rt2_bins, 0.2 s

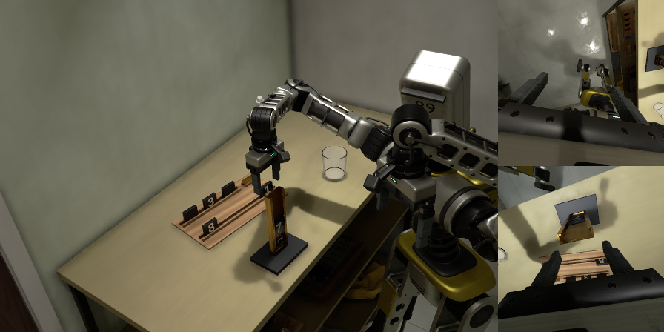R 392 -269 269, 1 -3 -100, 90 44 0, 72. L 327 237 480, 0 0 -100, 0 -100 0, 110. Base. Camera 833 849 1158, -27 -78 -57, -92 39 -9

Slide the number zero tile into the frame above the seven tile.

0 150 99 117 121 125 125 88 128 128 128 128 128 128 0 128 128 128
